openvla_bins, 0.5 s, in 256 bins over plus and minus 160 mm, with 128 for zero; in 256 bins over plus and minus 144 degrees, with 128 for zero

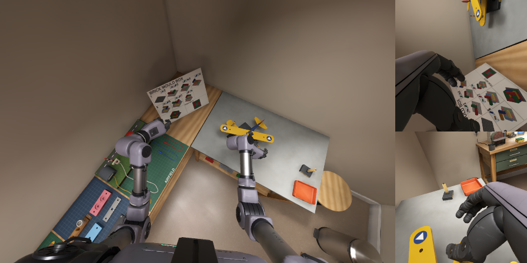R 385 92 806, 60 -19 78, 60 75 -28, 46, tips 15 16 124, 23 77 126, 5 78 125, -14 78 122, -34 78 109. L -206 -36 704, -21 -42 88, -96 26 -10, 70, tips 15 -4 124, 24 -89 126, 5 -89 125, -11 -40 66, -27 -38 59. Base. Camera 984, 0 -36 -93

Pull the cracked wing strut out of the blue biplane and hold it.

128 136 148 127 128 127 123 128 128 128 128 128 128 128 128 128 128 128 128 128 128 128 128 128 128 128 128 128 187 128 128 128 128 128 128 128 128 128 128 128 128 128 128 128 128 128 128
